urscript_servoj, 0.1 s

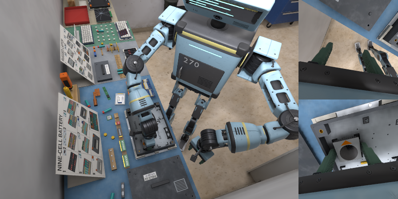R joints 94 9 -115 65 -86 63 98, 522 -64 43, 0 -1 -100, -66 -75 1, 65. L joints 100 38 -112 98 85 -67 36, 461 200 101, 1 -1 -100, -43 -90 0, 76. Torso joints 502. Base. Camera 861 109 988, -52 -28 -81, -53 85 5
servoj([1.6344, 0.1514, -2.0098, 1.1270, -1.4936, 1.1059, 1.7133]) # right
rq_move(105) # right
servoj([1.7417, 0.6682, -1.9463, 1.7189, 1.4796, -1.1725, 0.6297]) # left
rq_move(79) # left
set_torso([0.502])
set_base([0.000, 0.000, 0.0000])

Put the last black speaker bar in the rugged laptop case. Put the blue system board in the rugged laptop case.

servoj([1.6413, 0.1548, -2.0080, 1.1356, -1.4921, 1.1101, 1.7169]) # right
rq_move(88) # right
set_base([0.000, 0.000, 0.0003])
